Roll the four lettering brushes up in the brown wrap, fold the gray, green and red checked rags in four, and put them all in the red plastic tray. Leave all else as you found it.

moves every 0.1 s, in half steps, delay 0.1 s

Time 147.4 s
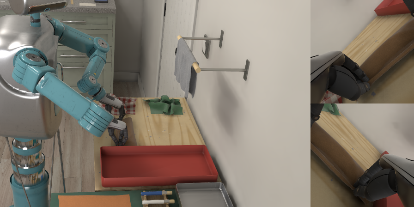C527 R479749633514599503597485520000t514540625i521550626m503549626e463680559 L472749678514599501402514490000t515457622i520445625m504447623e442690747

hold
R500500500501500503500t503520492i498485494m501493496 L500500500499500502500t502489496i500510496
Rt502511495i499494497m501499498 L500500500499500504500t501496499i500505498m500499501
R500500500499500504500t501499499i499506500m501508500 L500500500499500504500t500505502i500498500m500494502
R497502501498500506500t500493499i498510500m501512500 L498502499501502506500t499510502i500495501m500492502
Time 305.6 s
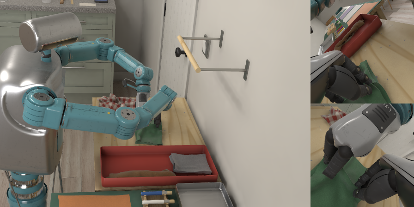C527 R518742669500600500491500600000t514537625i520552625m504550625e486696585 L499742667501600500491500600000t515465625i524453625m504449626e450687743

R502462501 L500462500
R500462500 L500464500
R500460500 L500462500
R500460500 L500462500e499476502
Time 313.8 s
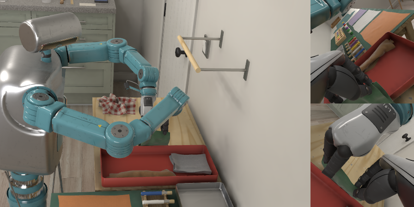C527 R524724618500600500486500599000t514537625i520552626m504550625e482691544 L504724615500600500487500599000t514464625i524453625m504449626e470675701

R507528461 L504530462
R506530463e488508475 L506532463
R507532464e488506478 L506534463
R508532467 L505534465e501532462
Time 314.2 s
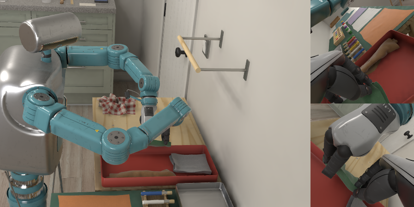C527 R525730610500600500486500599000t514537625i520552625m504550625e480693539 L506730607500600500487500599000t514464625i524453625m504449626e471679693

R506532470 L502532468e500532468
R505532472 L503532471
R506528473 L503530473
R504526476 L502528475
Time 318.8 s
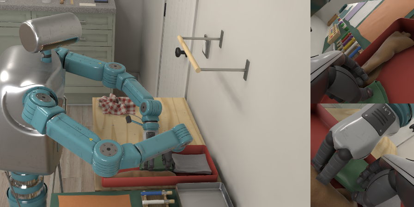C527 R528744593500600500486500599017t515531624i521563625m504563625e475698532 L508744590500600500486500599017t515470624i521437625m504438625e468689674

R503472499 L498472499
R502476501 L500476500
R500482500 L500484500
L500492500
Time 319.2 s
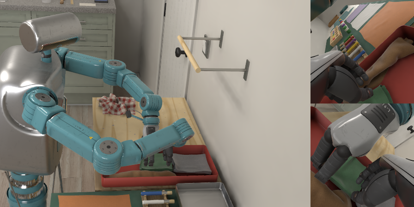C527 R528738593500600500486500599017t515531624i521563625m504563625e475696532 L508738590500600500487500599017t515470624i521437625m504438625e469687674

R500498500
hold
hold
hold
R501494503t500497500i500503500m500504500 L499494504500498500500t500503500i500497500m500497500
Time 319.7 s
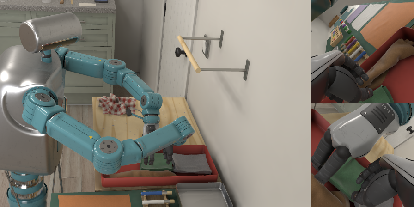C527 R528737593500600500486500599017t515531624i521563625m504563625e475696532 L508738590500600500487500599017t515470624i521437625m504438625e469686674

R501488506500502500500t500495500i500505500m500506500 L499486509t500505500i500495500m500494500
R499482509t500495500 L498478513500498500500i500495500e505478518
R498478511500502500500 L498474518502496501500
R499474512500504500500e504480501 L495470521502496501500
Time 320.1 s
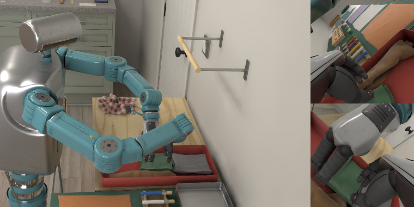C527 R528734594500600500487500599027t515526624i521568625m504568625e476695533 L508733593500600500484500599027t515474624i521432625m504432625e469683678

R499470516500504500500e505482503 L495468525500496500500
R498470521502506501500e504488505 L494470534500492500500
R497472527502510501500 L491474542500488500500
R493478532500514500500 L489480553500484500500
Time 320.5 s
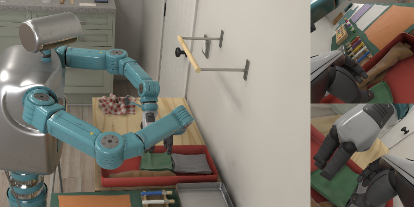C527 R528727599500600500492500600028t515526624i521568625m504569625e477692534 L506727600500600500478500598027t515474624i521432625m504432625e470677687

R490482539500518500500 L486486563502480501500
R490484547500522500500 L483490573501478503500
R490486551500526500500 L482490577499476502500e487468580
R488488554500526500500 L481490579500476500500
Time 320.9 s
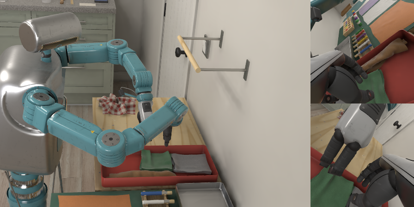C527 R526724608500600500508500600028t515526624i521568625m504569625e478690535 L503724615500600500463500593027t515474624i521432625m504432625e469671705

R486488553501526498500 L481490579500474500500
R486490553501526498500 L481492579502474501500
R483494554502526501500 L482492580502474501500
R476498556502524501500e509488518 L482492580502474501500e466478569
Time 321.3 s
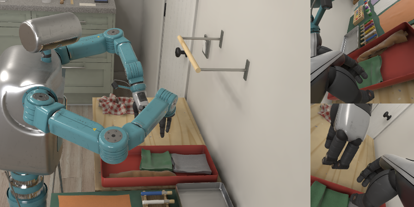C527 R522722620500600500527500596028t515526624i521568625m504569625e480689538 L499722632500600500445500584027t515474624i521432625m504432625e463666721

R472500556500524500500 L482494580502474501500e462480564
R470500559500524500500 L482498580500472500500e459490564
R470504559500524500500 L486502582500470500500e457494560
R470504559501524498500 L487502580501470503500
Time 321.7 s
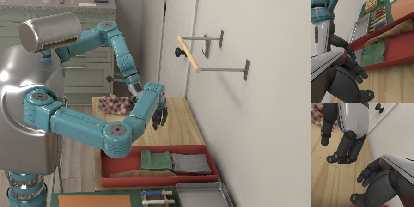C527 R516722633500600499544500590028t515526624i521568625m504569625e483687544 L495722650501600500429501570027t515474624i521432625m504432625e454663735

R468504558503524499500 L487502580502470501500
R468504558502524501500 L487506580502468501500
R470504559500524500500 L487506580500468500500
R470504559500524500500 L487504580500470500500
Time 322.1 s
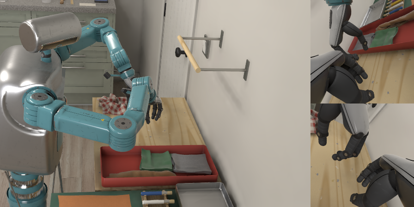C527 R509723646500600500560500580028t515526624i521568625m504569625e486687554 L492723667500600500414500551027t515474624i521432625m504432625e443665747

R469504556500522500500 L487502580502470501500e446502541
R472504553500522500500 L487504576502470501500
R474506550500520500500 L488504569502472501500
R477510545500516500500 L489508563502476501500
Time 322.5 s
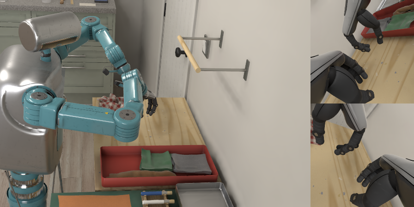C527 R503724657500600500572500569028t515526624i521568625m504569625e488686568 L490723684500600500405500531027t515474624i521432625m504432625e431667756

R480512540500514500500 L491510557500480500500
R481512535500512500500 L491512549500482500500
R482512531500510500500e501500534 L493514543500484500500
R486512524500508500500 L495514535502486501500
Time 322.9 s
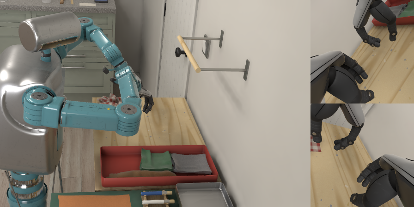C527 R499727665500600500578500562028t515526624i521568625m504569625e488687577 L488726695500600500402500517027t515474624i521432625m504432625e423671761

R491510520500506500500 L497514529502488501500e483504508
R491508518500504500500 L497510522501490498500
R491508513500504500500 L498508518501494498500
L498506511500496500500
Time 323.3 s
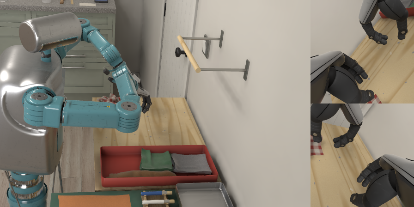C527 R497729669500600500581500559028t515526624i521568625m504569625e487687582 L487728700500600500401500510027t515474624i521432625m504432625e419672762

hold
hold
R500500500
B499501500
B495506500
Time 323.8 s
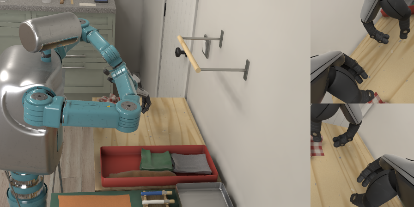C527 R497729669500600500581500559028t515526624i521568625m504569625e487688582 L487729701500600500400500509027t515474624i521432625m504432625e419672762

B488516500
B479526500
R497498505 B472535499
B467542499
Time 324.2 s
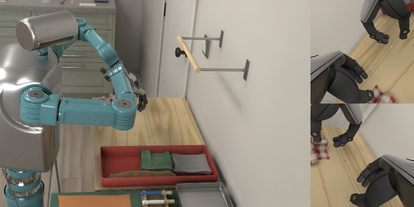C527 R489729677500600500581500559028t515526624i521568625m504569625e477688591 L479729708500600500400500509027t515474624i521432625m504432625e409672772

B464546499
B463546499
B465544499
B469539500
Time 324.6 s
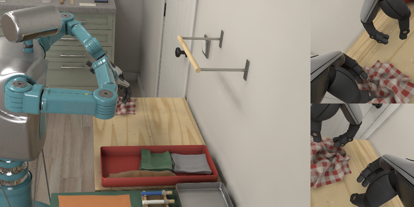C527 R470729694500600500581500559028t515526624i521568625m504569625e458688609 L460729726500600500400500510027t515474624i521432625m504432625e391672789

B475531500
B483522500
B491512500
hold
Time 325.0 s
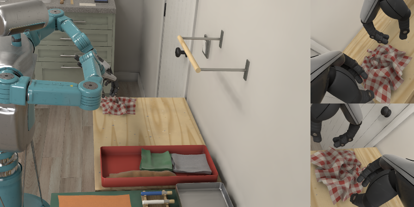C527 R458729706500600500581500559028t515526624i521568625m504569625e448688619 L448728737500600500400500510027t515474624i521432625m504432625e381672799

hold
hold
hold
hold
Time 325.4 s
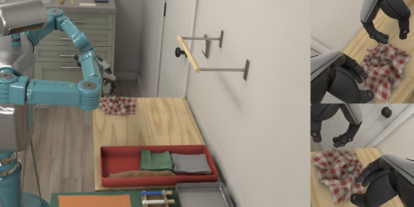C527 R458729705500600500581500559028t515526624i521568625m504569625e449688618 L449729737500600500400500510027t515474624i521432625m504432625e381672798

hold
hold
R500500500500498500500t500502500 Lt500499500i500501500m500502500
R499502502500496500500t500508498i500496499m500498499 L500502500500502500500
R497504501500492500500t500502500i500499500m500499500 L500504500
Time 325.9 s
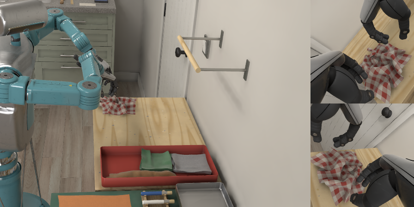C527 R458729706500600500580500559027t515526624i521568625m504569625e448688618 L448729737500600500400500510027t515474624i521432625m504432625e381672799

R497504501500490500500t500507498i500496499m500498499 L500506500500502500500
R497504501500488500500t501511497i500493498m500496499 L500506500500504500500
R497506501500486500500t500497501i500500501m500499501 L502506501500504500500
R497506501500484500500t500499501i500501501m500500501 L501508503500504500500
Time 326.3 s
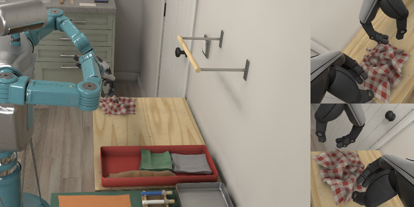C527 R458730706500600500576500566013t516536622i521562624m504565624e449688616 L449730737500600500401500512025t515473624i521433625m504433625e381673799

R497508501500484500500t499491502i500504501 L499510502500506500500
R496508502500482500500i500502500 L500510500500506500500
R496510502500478500500 L502510501500506500500
R496510502502478501500 L502510501500506500500
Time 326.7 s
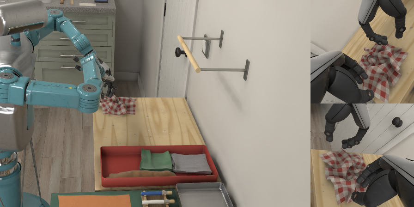C527 R457732706500600500566500575023t515528624i521566625m504566625e449690614 L449732737500600501401500516025t515473624i521433625m504433625e380674799

R494510501502478501500 L502510501500508500500
R494508501500476500500 L502510501500508500500
R496508502500476500500 L500512500500508500500
R496510502500478500500 L500512500499506502500
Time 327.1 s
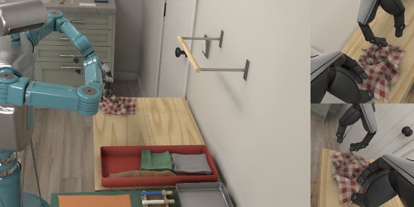C527 R456734706500600500552500586024t515528624i521566625m504566625e449691612 L449734737500600501402500522025t515473624i521433625m504433625e379675799

R494510501500478500500 L502512501499506502500
R494510501500476500500 L501512503500506500500
R496510502500476500500 L502514501500506500500
R496510502500476500500 L500516500500506500500
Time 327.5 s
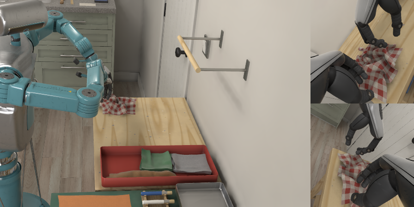C527 R455736707500600500536500593024t515528624i521566625m504566625e448693611 L449737738500600500404500527025t515473624i521433625m504433625e379676799

R494510501500478500500e499500497 L500518500500504500500
R494514501500478500500e501500498 L502518501498504499500
R496518502500476500500 L503516499500504500500
R494524501500478500500 L502518501500504500500
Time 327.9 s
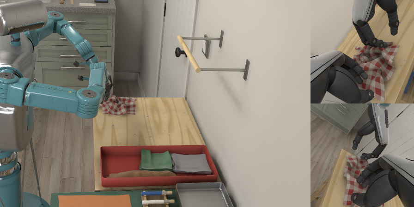C527 R454739707501600500519500598024t515528624i521566625m504566625e448694611 L449741738500600500405500530025t515473624i521433625m504433625e380677799

R493524503500478500500 L502516501500504500500
R493524503500480500500 L500514500500504500500
R495522504502482501500 L501514498
R499520502502486501500 L501514498500502500500
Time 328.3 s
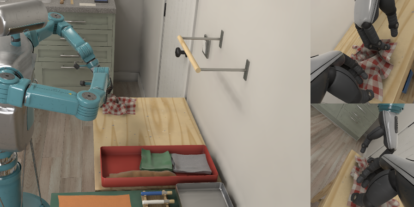C527 R452744708500600500503500600024t515528624i521566625m504566625e448697612 L450744738500600500406500533025t515473624i521433625m504433625e380678799

R503518502500488500500 L500512500
R508514503 L500508500
R515510503 L502508501
R516508501 L502506501
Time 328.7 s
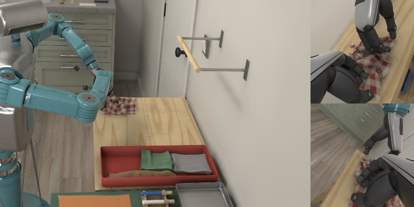C527 R453747708500600500496500600024t515528624i521566625m504566625e447699613 L450746738500600500406500533025t515473624i521433625m504433625e381679799

R513506502 L500504500
hold
R502500501500498500500
hold
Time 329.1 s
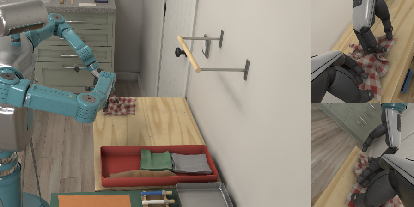C527 R456748709500600500496500600024t515528624i521566625m504566625e447700614 L450747738500600500406500533025t515473624i521433625m504433625e381679799

hold
hold
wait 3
L501500498
hold
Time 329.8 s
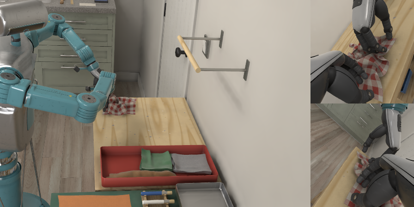C527 R456748709500600500495500600024t515528624i521566625m504566625e447700614 L450747738500600500406500533025t515473624i521433625m504433625e381679799

hold
hold
R503502499 L498502499
L498506499
R501504498 L497508498
